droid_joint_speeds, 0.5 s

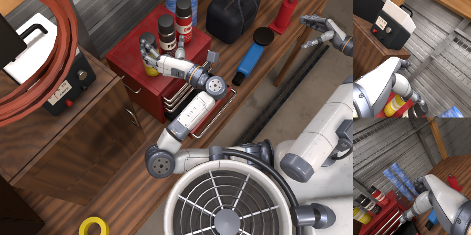R joints 38 44 -14 114 -109 53 -110, 508 -99 515, 19 93 -31, 98 -17 8, 96, tips 15 -12 123, 21 106 124, 4 106 125, -13 107 122, -28 104 102. L joints 14 100 23 134 34 -99 150, 406 410 678, 97 19 -17, 17 -98 -14, 96, tips 15 12 123, 21 -106 124, 4 -106 125, -13 -107 122, -28 -104 102. Torso joints 783. Camera -136 392 1432, 36 0 -93, -9 -100 -3

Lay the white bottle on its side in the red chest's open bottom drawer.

[-0.02, 0.00, 0.01, 0.00, 0.00, -0.01, -0.01, 0.00, 0.000, 0.000, 0.000, 0.000, 0.000, 0.000, 0.000, 0.000, 0.000, 0.000, 0.000, 0.000, 0.000, 0.000, 0.000, -0.01, -0.01, 0.01, 0.01, -0.01, -0.01, 0.00, 0.00, 0.000, 0.000, 0.000, 0.000, 0.000, 0.000, 0.000, 0.000, 0.000, 0.000, 0.000, 0.000, 0.000, 0.000, 0.000, 0.038]
